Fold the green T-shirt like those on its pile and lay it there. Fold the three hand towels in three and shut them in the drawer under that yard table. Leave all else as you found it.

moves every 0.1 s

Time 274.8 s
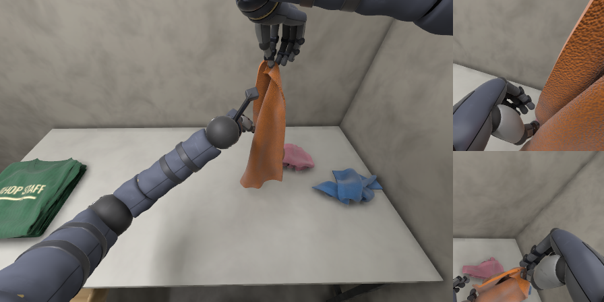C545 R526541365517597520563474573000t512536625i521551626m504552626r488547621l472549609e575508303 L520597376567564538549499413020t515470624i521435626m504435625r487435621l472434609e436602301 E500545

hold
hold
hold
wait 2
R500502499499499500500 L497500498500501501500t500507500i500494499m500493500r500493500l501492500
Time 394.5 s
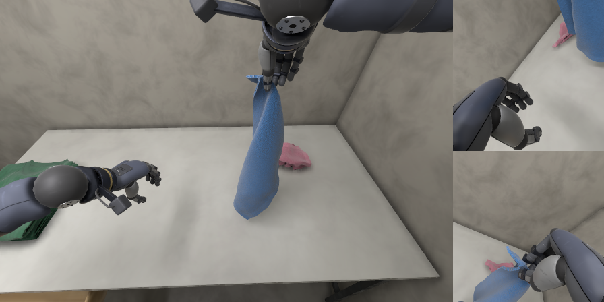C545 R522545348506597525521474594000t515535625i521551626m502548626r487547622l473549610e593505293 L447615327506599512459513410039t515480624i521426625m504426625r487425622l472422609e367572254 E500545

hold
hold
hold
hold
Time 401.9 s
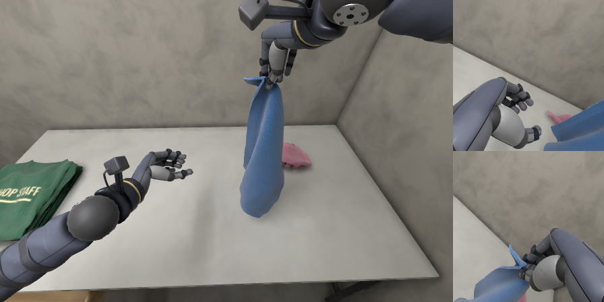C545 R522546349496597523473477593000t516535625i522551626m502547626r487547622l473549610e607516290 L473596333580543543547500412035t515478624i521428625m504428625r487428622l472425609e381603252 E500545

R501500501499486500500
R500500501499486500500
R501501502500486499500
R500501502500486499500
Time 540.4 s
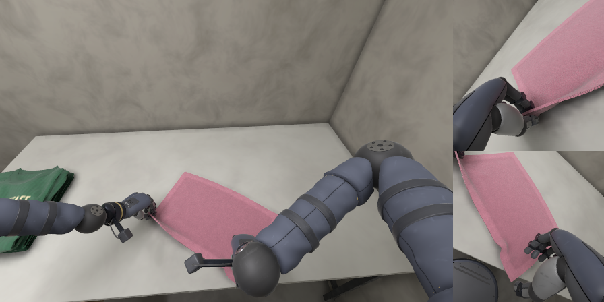C545 R509639286499597475502525597050t515514624i521580626m504579625r488580622l473582609e577572314 L432666335507599511448513416000t517461625i522447626m507451627r488453622l472451609e375560278 E500545

R502497502
hold
hold
hold
Rt500498500i500502500m500502500r500502500l500502500 L500500499t501472487i498515493m497508495r499497500l499497501
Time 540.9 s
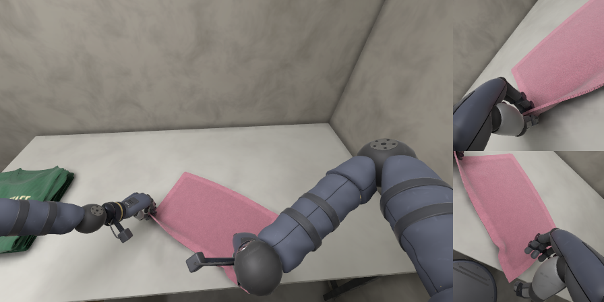C545 R509638286499597476501524597051t515514624i521580626m504579625r488580622l473582609e577571314 L432666335507599511448513416000t517461625i522447626m507451627r488453622l472451609e375560278 E500545

L500499498t499493496i499497500m497494499r499486502l497486503
R500499503500498500500 L499499498t498518500i499482500m498472501r499470501l499473502
R501498508501496500500e505490500 L499499498t498527501i499477500m500468501r500470500l501472500e496503495
R503498514502495500500e509487500 L499499498t498530500i498480499m500476499r501480499e497503493
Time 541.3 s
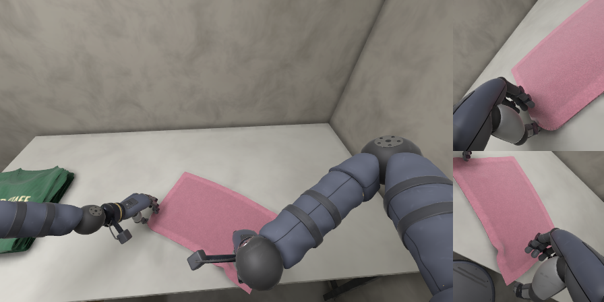C545 R509638289500597477497523597054t515512624i521581625m504581625r488581622l473584609e578569314 L432665334507599511448513416037t516478625i522428627m504423628r487424623l471423611e374561277 E500545

R503498517502493501500e514486499 L499498498t499516499i499486498m500490497r501491498e498502493
R502498520503492501500 L500499497t500505499i499494499l501495499
R502497523504491501500 L500499498m500500499
R502497523503491501500 L499499498
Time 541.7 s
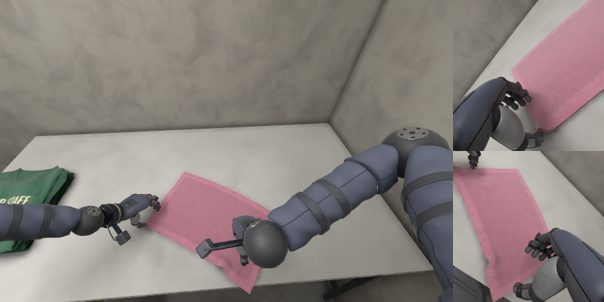C545 R510637298501598482485518597054t515512624i521581625m504581625r488581622l473584609e584563313 L432665333507599511448513416054t515488624i521419625m504418625r487418621l472417610e373561275 E500545

R501497523503491500500 L499499498e497502494
R500497522504491500500 L499499498
R500497522504490501500 L499498498
R500498522503490501500 L498494496
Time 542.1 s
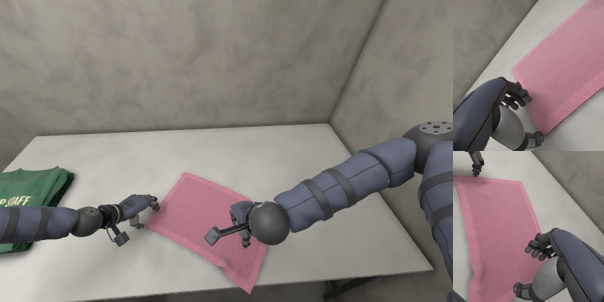C545 R511636309503599487470513594054t515512624i521581625m504581625r488581622l473584609e590559312 L431664332507599511448513416054t515488624i521419625m504419625r487418621l472416610e372562273 E500545

R500498522503491501500e508489497 L498489495e494495489
R499499521504491501500e506490498 L498483494
R498499520504491501500 L498479493500499500500
R498499520503491501500 L500477494500495500500e494486489
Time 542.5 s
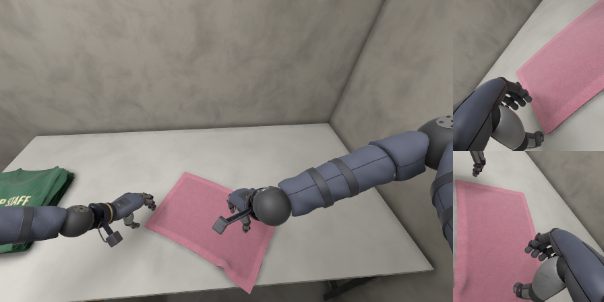C545 R510635318504600493457508590054t515512624i521581625m504581625r488581622l473584609e593555311 L430656329507599512449514415054t515488624i521419625m504419625r487418621l472416610e370557268 E500545

R499500521502490501500 L503477496499489500500e495490490
R498500520501490501500 L507479497498486500500e498494496
R497500520501490501500 L510481499497485501500e501498501
R496500520501490501500 L512485499497485501500e502503504
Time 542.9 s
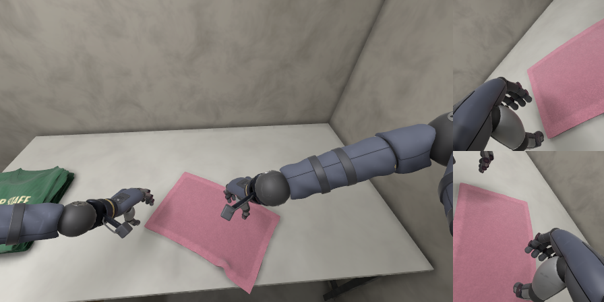C545 R509636327503600495443506582054t515512624i521581625m504581625r488581622l473584609e594552310 L433647328504599510469510406054t515488624i521419625m504419625r487418621l472416610e368554266 E500545

R495500520501491502500 L513488499498484501500e504504510
R494500519501491502500 L512491498499484501500e506504514
R494500519501490501500 L511493498499485500500e507504515
R493500519501490501500 L511495498499484500500
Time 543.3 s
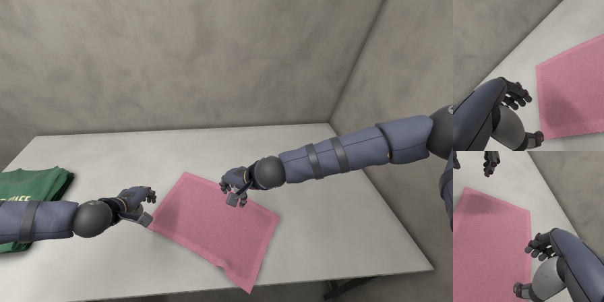C545 R506635336502600497431504573054t515512624i521581625m504581625r488581622l473584609e593548310 L438643327501600508492508401054t515488624i521419625m504419625r487418621l472416610e370556271 E500545

R492501519501490501500 L511496498499484500500
R491501519501490501500 L511496497499484500500
R491500518501490501500 L510496497499484500500
R490500517501490501500 L511496497499485500500
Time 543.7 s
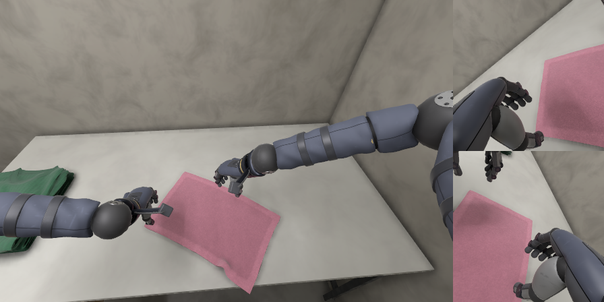C545 R502636344501600498421502561054t515512624i521581625m504581625r488581622l473584609e587545312 L443641326500600507517507402054t515488624i521419625m504419625r487418621l472416610e376558280 E500545

R490501518501490501500e486498505 L511496497499485500500
R489501518501490501500e488506505 L511497496499484500500
R488501517501490501500e488509505 L512498497499484500500
R488502517501490501500e490511504 L512498496499484500500
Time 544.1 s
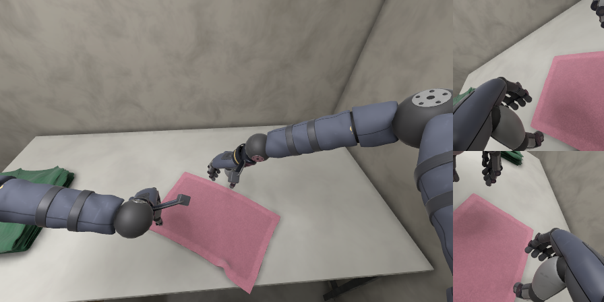C545 R496636352500600499412500548054t515512624i521581625m504581625r488581622l473584609e581546315 L448640324499600505540505409054t515488624i521419625m504419625r487418621l472416610e384562290 E500545

R487502517501490501500e490516504 L511498496499485500500
R486502516501490501500 L511498496499485500500
R486502515501490501500 L511499496499484500500
R487502514501491501500 L511500495499485500500e520509515
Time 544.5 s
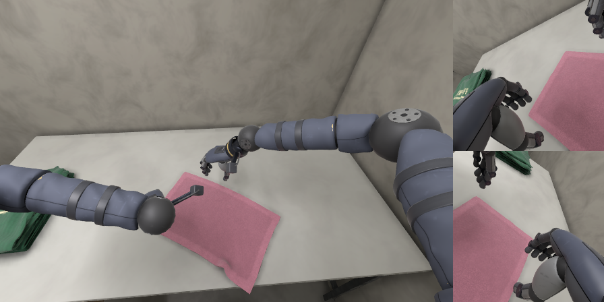C545 R490637359498600500406498535054t515512624i521581625m504581625r488581622l473584609e577555316 L453640322498600504561504421054t515488624i521419625m504419625r487418621l472416610e393567297 E500545

R489502513501492501500 L510499496500488500500e517507512
R491501510501493501500 L507499497500491500500e513506508
R493501506501495501500 L505500498499493500500e510504506
R496500503
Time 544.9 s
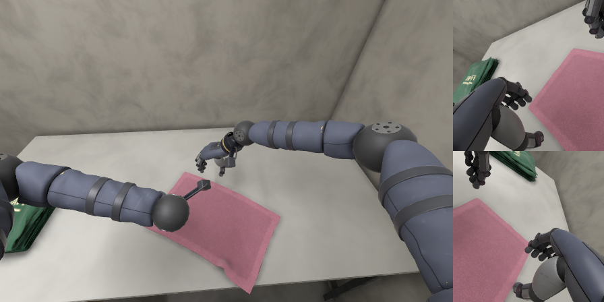C545 R486638363497600501404497526054t515512624i521581625m504581625r488581622l473584609e573563317 L456639321497600502571504430054t515488624i521419625m504419625r487418621l472416610e399569302 E500545

L501500499500499500500
R500500500
hold
R500501500
R498505501500499500500 L503504500500499500500
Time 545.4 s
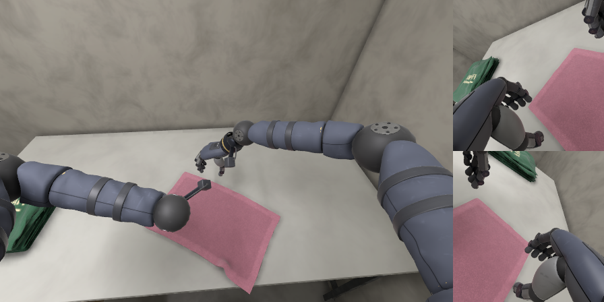C545 R486638363497600501404497526054t515512624i521581625m504581625r488581622l473584609e573563317 L456639321497600503571504430054t515488624i521419625m504419625r487418621l472416610e399569302 E500545

R496510503500498500500 L506509500500497499500
R494516505500497500500 L509514500500496499500
R493520506500496500500 L511518500499495500500
R493525505500496499500 L511523500499493500500
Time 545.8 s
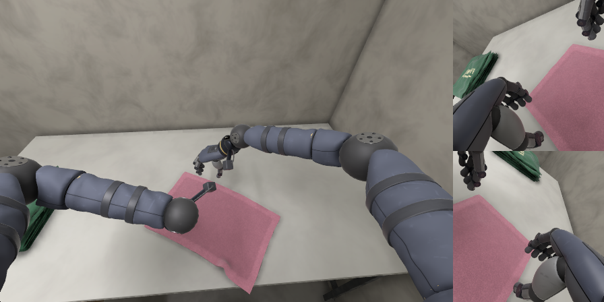C545 R484645365497600501402497522054t515512624i521581625m504581625r488581622l473584609e568570316 L460645321498600502575503434054t515488624i521419625m504419625r487418621l472416610e404574304 E500545

R494528505500496499500 L508526500500492499500
R496530503500497500500 L504528500500495499500e511515500
R498530501 L502528500500498500500
R500527500 L500526499
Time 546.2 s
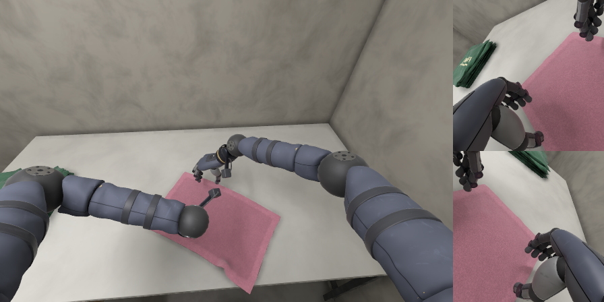C545 R482658366497600500402497518054t515512624i521581625m504581625r488581622l473584609e560581314 L462657321498600501580502441054t515488624i521419625m504419625r487418621l472416610e409582304 E500545

R501524500e489513496 L500524499
R500518500 L500519500
R500513500 L500513500
R500507499 L500507500
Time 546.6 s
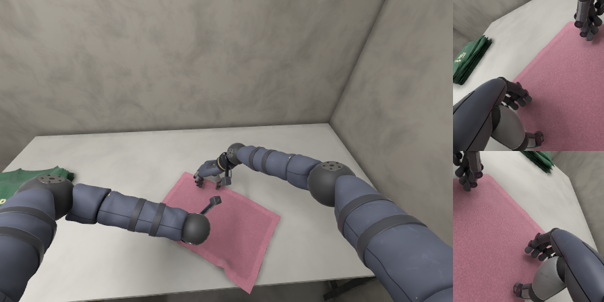C545 R482666366497600500402497518054t515512624i521581625m504581625r488581622l473584609e556586312 L462666321498600501580502441054t515488624i521419625m504419625r487418621l472416610e411586303 E500545

hold
hold
hold
R500501500500499500500
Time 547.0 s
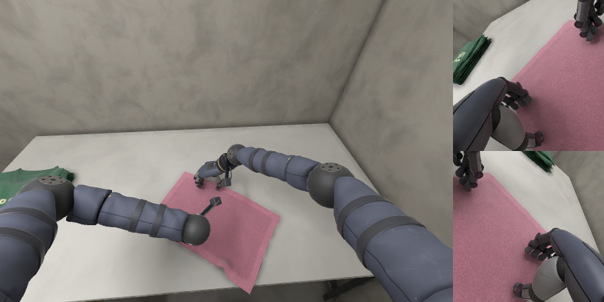C545 R482667366497600500402497518054t515512624i521581625m504581625r488581622l473584609e556586312 L462667321498600502580502441054t515488624i521419625m504419625r487418621l472416610e411587302 E500545

R499504500 L500503500500499500500
R499508500 L500506499
R500510501 L500506499
R500509500 L500504500
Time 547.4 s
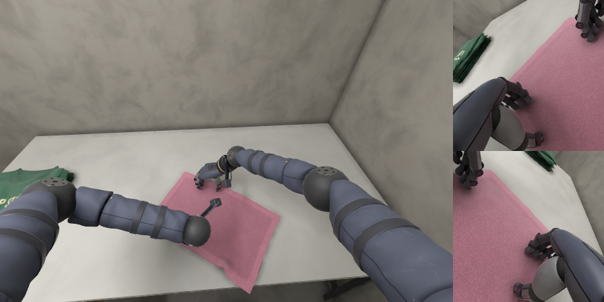C545 R482669367497600500402497517054t515512624i521581625m504581625r488581622l473584609e553588311 L462668320498600502581502441054t515488624i521419625m504419625r487418621l472416610e411588302 E500545

R500508500
R501507500t500501500
R501506499m500501500
R501505500t500502500 L499502502
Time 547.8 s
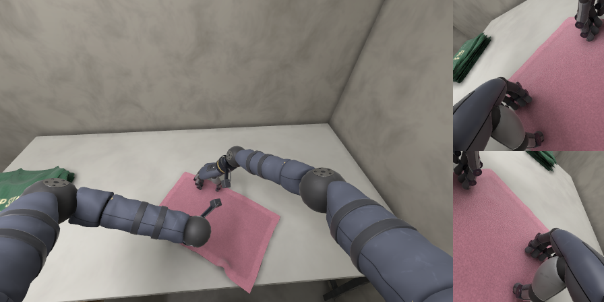C545 R482670367498600501402498517055t515511624i521581625m504581625r488581622l473584609e552589311 L462669321498600502581502441054t515488624i521419625m504419625r487418621l472416610e412588303 E500545

L500503501
hold
Ri499499500
Rt499502501 L499502501
Rm500501501
Rt499503501
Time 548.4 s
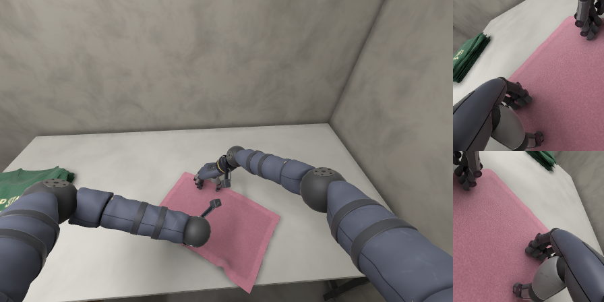C545 R482669367498600500402498517054t515512625i520581625m504581626r488581622l473584609e552589311 L462669321498600502581502441053t515488624i521419625m504419625r487418621l472416610e411589302 E500545

Lt499500500
hold
Rt499503500i501499500
Lm499499501
Rt499503499 L500503501t499500501
hold
L499503500
Rm500501500 Lt500501500
Rt499502500
L499503500m501500500
hold
Ri499500500 Lt500501500
hold
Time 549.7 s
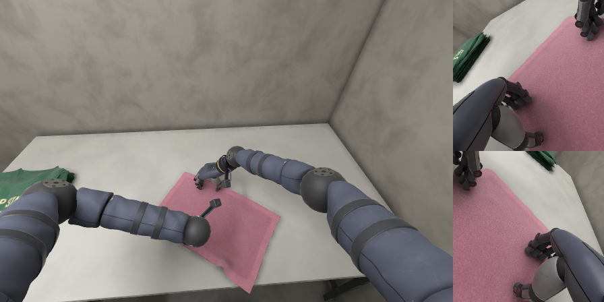C545 R482670367498600501402498517054t515512624i521581625m504581625r488581622l473584609e552589311 L462669321499600502581502441053t515487625i521419625m504419626r487418621l472416610e411589302 E500545

Lt500502500
hold
Rt500505500i500496500m500496500r500496500l500497500 Lt500497500i500504500m500504500r500504500l500503500
Ri500495500m500495500r500495500l500496500 Lt500496500i500505500m500505500r500505500
Rm500495500r500495500l500496500 Lt500495500i500505500m500505500r500505500l500503500
Rt500505500i500495500m500495500r500495500l500496500 Li500505500m500505500r500505500l500503500
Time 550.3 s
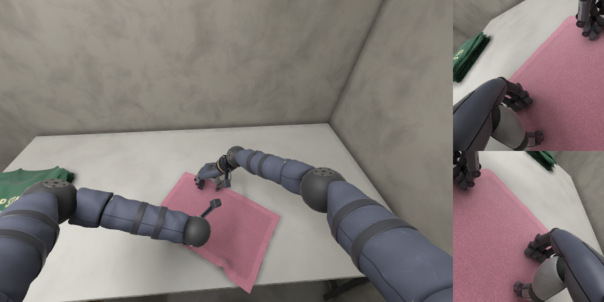C545 R482670367498600501402498517048t515514624i521577625m504577625r488577622l473580609e552589311 L462669321499600502581502441047t515486625i521423625m504423625r488423621l472420610e411589302 E500545

Ri500495500m500495500r500495500l500496500 Lt500495500i500505500m500505500r500505500l500503500
Ri500495500m500495500r500495500l500496500 L499504501i500505500m500505500r500505500l500503500
Rt501500500i500495500m500495500r500495500l500496500 Lt500495500i500505500m500505500r500505500l500504500
Ri500494500m500495500r500495500l500496500 L499503500t500495500i500505500m500505500r500505500
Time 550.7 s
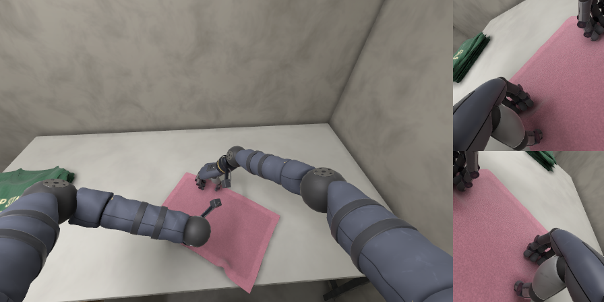C545 R482670367498600501402498517042t515515624i521572626m504571625r488570622l473575609e552589311 L462669321499600502581502441039t515483625i521429625m504429625r488430621l472424610e411589302 E500545

Ri500494500m500495500r500495500l500496500 Lt500494500i500505500m500505500r500505500l500504500
Ri500494500m500495500r500495500l500496500 Lt500494500i500505500m500505500r500504500l500504500
Ri500494500m500495500r500495500l500496500 Lt501494500i500506500m500505500r500504500l500504500
Ri500493499m500495500r500495500l500495500 Lt501494500i500506500m500505500r500504500l501505500
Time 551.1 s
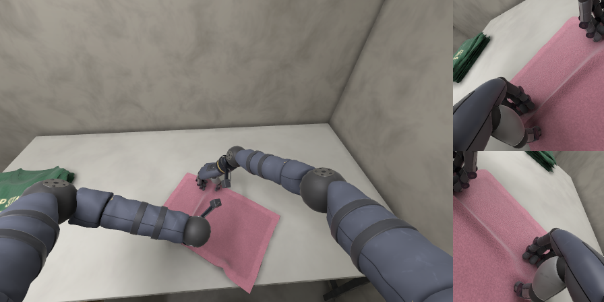C545 R481669367497600501401497517037t514514624i521566626m504565625r488564622l473570609e552589311 L462669321499600502581502441028t514478625i521435626m505435626r488435621l472429610e411589302 E500545

Rt501501500i500493499m500495500r500495500l500495500 Lt501493500i500506500m499505500r500504500l501505500
Ri500493499m500495500r500495500l500495500 Lt500493500i500506500m499506500r500504500l500506500
Rm500495500r500495500l500494500 Lt500493500i500507500m500506500r500505500l500506500
Ri500495500m500495500r500495500l500494500 Lt500493500i500507500m500506500r500505500l500506500
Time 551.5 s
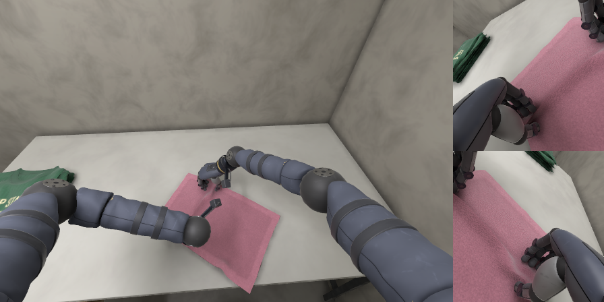C545 R481670367497600501401497517031t514514624i522560625m504559625r488558622l472563609e552589311 L462669321499600502581502441015t514472625i521441626m504441626r488441621l472436610e411589302 E500545

Ri499495500m500495500r500495500l500494500 L499504500t500493499i500508499m500506499r500505500l500506500
Ri499495500m500495500r500495500l500494500 Lt501492500i500508499m500506500r500505500l500506500
Ri500494500m500495500r500495500l500494500 Li500508499m500506500r500505500l500506500
Ri500494500m500495500r500494500l500494500 Lt501498499i499508498m500506499r500505500l500506499
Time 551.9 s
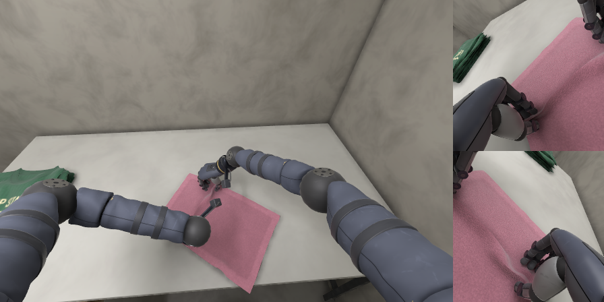C545 R481669367497600501401497517026t514514624i521555626m504554626r488552622l472555610e552589311 L462669321499600502581502441007t514469626i522447626m504446627r487447622l472444610e411589302 E500545

Ri500493500m500495500r500495500l500494500 Lt501495499i499506499m500503499r500506500l500507499
Ri500493499m500494500l500495500 L500504499t502481495i499509497m500505498r500506500l500506500
Ri500494498m500494499 L500503499t503469489i498514494m501508496
Rt501514499i499495498m500498499 Lt505461483i498519491m501510494
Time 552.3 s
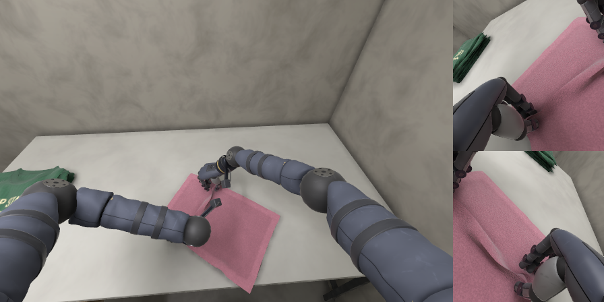C545 R481670367497600501401497517019t514514624i521547625m504548625r488547622l472549610e552589311 L462669321499600502581502441003t514466625i519448626m504447626r487453622l472450610e411589302 E500545

Rt502526496i499491496m500497497
Rt503536491i498486493m500495496 Lt505465484
Rt503532490i498485492m501493496 L499504500
Rm501491497 Lm500510495
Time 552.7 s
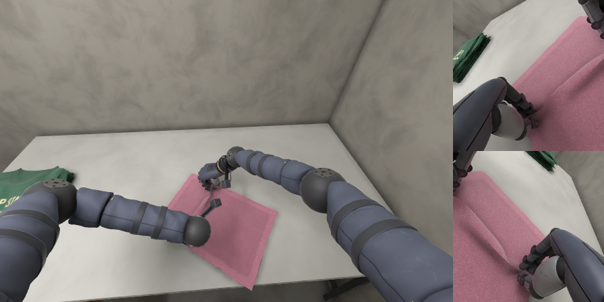C545 R482670367498600500401497517003t515529623i521545624m505548624r488547622l472549610e552589311 L462669321498600502581502441002t515465625i520448626m504447626r487453622l472451610e411589302 E500545

Rt503528490i498486493
Lm501510495
R501505501t503529490 Li499521491
Rt503529489 L499503500
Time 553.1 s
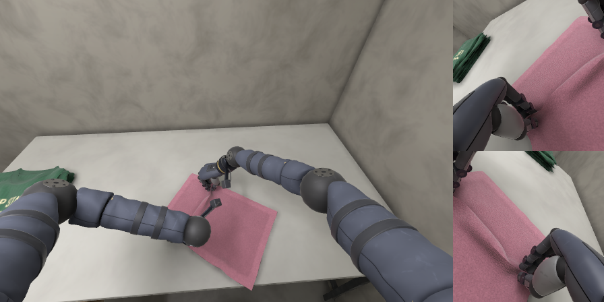C545 R481670367497600501402497517002t515529623i521545624m504547625r488547622l472549610e552589311 L462669321498600502581502441002t515465625i520448626m504447626r487453622l472451610e411589303 E500545

Rt503530489
hold
L500504500
Ri498485492
hold
R501505501
hold
hold
R501504501
hold
R501505501
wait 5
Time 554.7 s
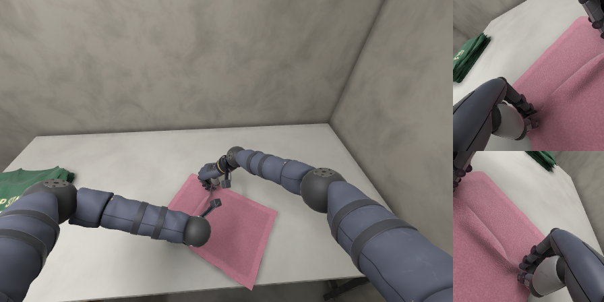C545 R482670367497600501402497517002t515530624i521546624m504547625r488547622l472549610e552589311 L462669321498600502581503441002t515465625i521449626m505447626r487453622l472451610e411589302 E500545

R501499501500501500500 L499499501
R502493501 L498493501499501500500
R503485501500502500500 L498485501500503501500m500510495
R503477500500503500500 L498478502500503501500
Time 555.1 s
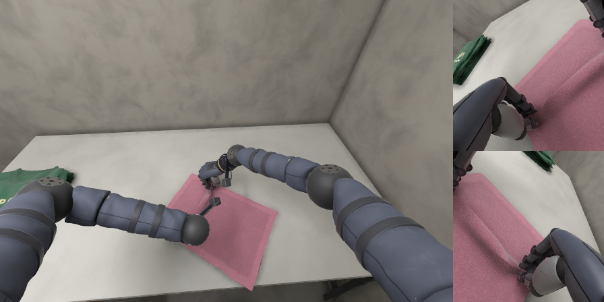C545 R482666366498600501402497519001t516530624i521546624m504547625r488547622l472549610e557586311 L462666320498600502580503440002t515465625i521448626m504448625r487453622l472451610e410587302 E500545

R504472499500504501500 L498473502500503501500
R505470499500505501500 L499471503500505501500e493482504
R507470499500507501500e521471507 L499471504500507501500e493478506
R508470499500508501500e521468506 L499471505501508500500
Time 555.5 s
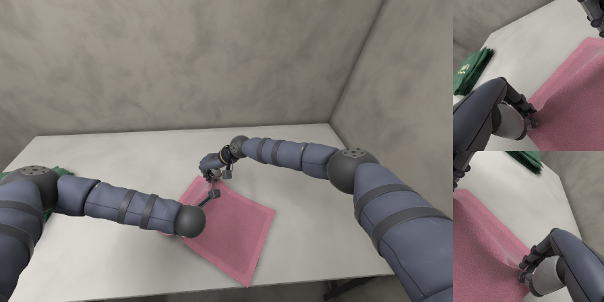C545 R484653366496600501404496527001t515530624i521546624m504547626r488547622l472549610e566576315 L461653322497600502575504434001t515465625i521448626m503448625r487453622l472451610e407579304 E500545

R510471498500508501500e520470504 L499471506501509500500
R511471498500509501500e518468503 L500472507501509501500
R513472498500509501500 L500472507500508501500
R514472498500509501500 L500472507500509501500
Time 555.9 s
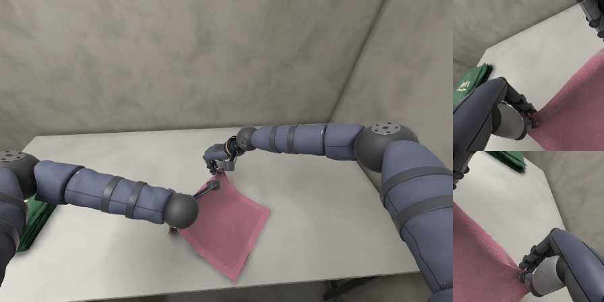C545 R489640366495600503408494539001t515531624i521546624m504548626r488547622l472549610e575561316 L461640325496600504565505425001t515465625i521448626m503449625r487453622l472451610e403570304 E500545

R514473498500509501500 L499472508501509501500
R513473497500509500500 L499473508501509501500
R513472497500509500500e510464495 L500473508501509500500e491477497
R514472497500509501500e509465494 L501473507501510500500
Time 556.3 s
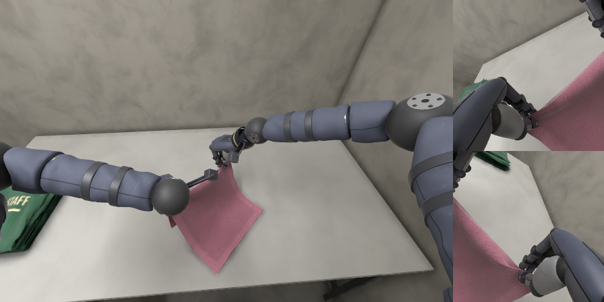C545 R495628365494600504415493552001t515531624i521546624m504548626r488547622l472549610e581546315 L461628329496600505554507416001t516465625i521448626m503449625r487453622l472451610e399561303 E500545

R515473496500509501500e515476492 L502473507501510501500
R515474495500509500500e519482490 L503473508501510500500
R515473495500510500500 L505473508501510500500
R515474495500510501500 L506474508501510501500
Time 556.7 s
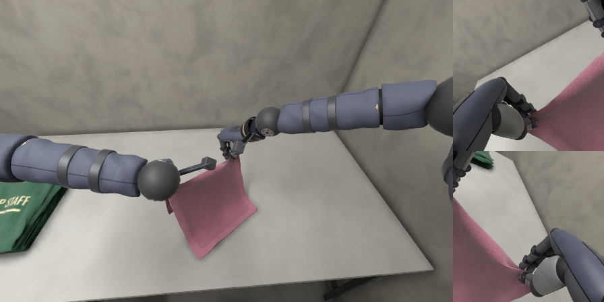C545 R502616363494600505423492563001t514531623i521546624m504548626r488547622l472549610e587536311 L462616332496600508540508409001t516465625i521448626m503449625r487453622l472451610e395552301 E500545

R516475494501510501500 L506475508501511501500
R517475493501509500500 L507474508501511500500
R517475492500509500500 L508475508500511500500
R517476491500510501500 L508476508501511500500
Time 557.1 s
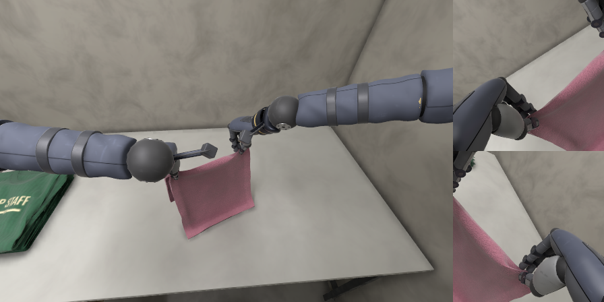C545 R509605360494600507433490574001t514531623i521546624m504548626r488547622l472549610e596529305 L465605336497600509524510403001t516465625i520448626m503449625r487453622l472451610e393546299 E500545

R516477491501512501500 L508477508501512500500
R516478490501513500500e513487486 L509478508501512500500e496487495
R517479488500513500500e512486485 L510479508501513500500e497487495
R517479487500513500500e513488485 L511479508501513500500
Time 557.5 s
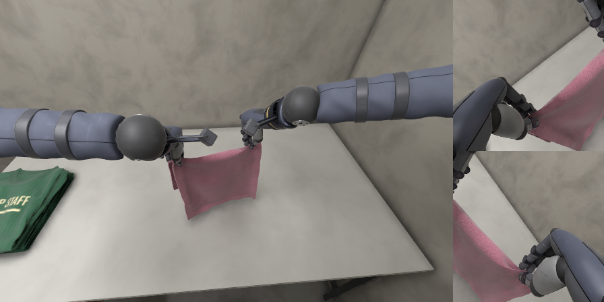C545 R517595356494599510448488585001t513531623i521546624m504548626r488547622l472549610e603524299 L469595340499599511506511401001t517465625i520448626m503449625r487453622l472451610e391541296 E500545

R517480486501513500500e513490485 L513480508501513500500
R518481485501513500500e512490485 L513481509501513499500
R517483486500512500500e510491486 L513483508502513499500
R514486487500511500500e508492488 L511485507501511500500
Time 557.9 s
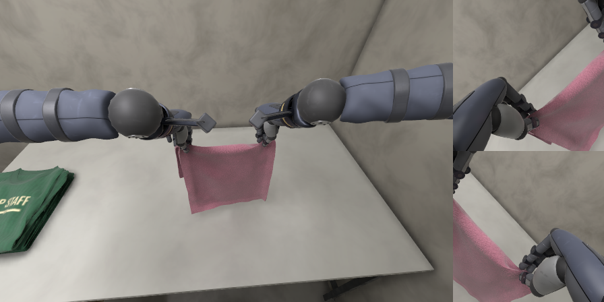C545 R525586349495599512466487593001t513531623i521546624m504548626r488547622l472549610e608520292 L475586344501599513486513402001t517465625i520448626m503449625r487453622l472451610e391538296 E500545

R510490489500508500500e506494491 L509489505501508500500
R508492492500506500500e504495493 L507492504501506500500
L504496502
hold
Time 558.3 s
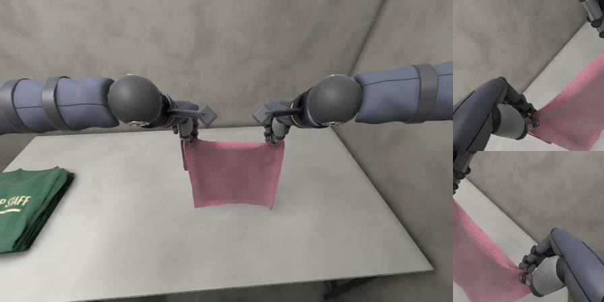C545 R528583346496599513475486596001t513531623i521546624m503548626r488547622l472549610e610518289 L478583345502599514477514404001t517465625i520448626m503449625r487453622l472451610e392536296 E500545

hold
R500500500
hold
hold
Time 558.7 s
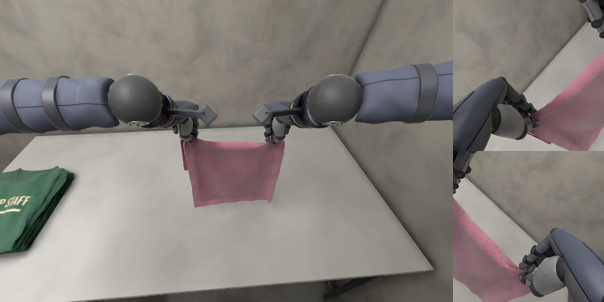C545 R528583346496599513475487596001t513531623i521546624m503548626r488547622l472549610e610518289 L478583345502599514477514404001t517465625i520448626m503449625r487453622l472451610e392536296 E500545

hold
hold
hold
hold
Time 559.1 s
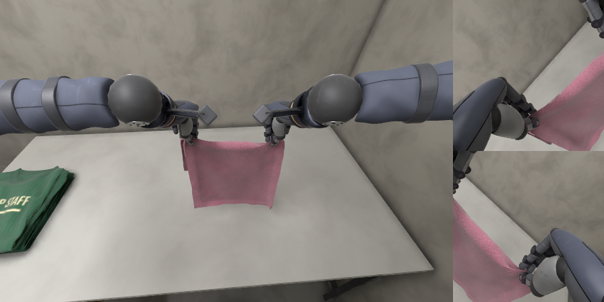C545 R528583346496599513475487596001t513531623i521546624m503548626r488547622l472549610e610518289 L478583345502599514477514404001t517465625i520448626m503449625r487453622l472451610e392536296 E500545

hold
hold
hold
hold
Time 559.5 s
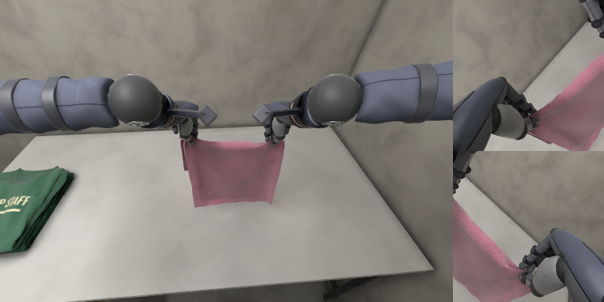C545 R528583346496599513475487596001t513531623i521546624m503548626r488547622l472549610e610518289 L478583345502599514477514404001t517465625i520448626m503449625r487453622l472451610e392536296 E500545

hold
hold
hold
hold
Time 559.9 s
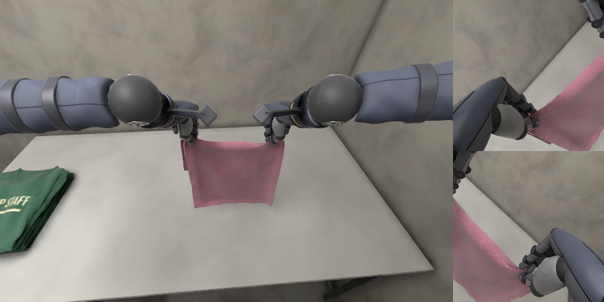C545 R528583346496599513475487596001t513531623i521546624m503548626r488547622l472549610e610518289 L478583345502599514477514404001t517465625i520448626m503449625r487453622l472451610e392536296 E500545

hold
hold
hold
hold
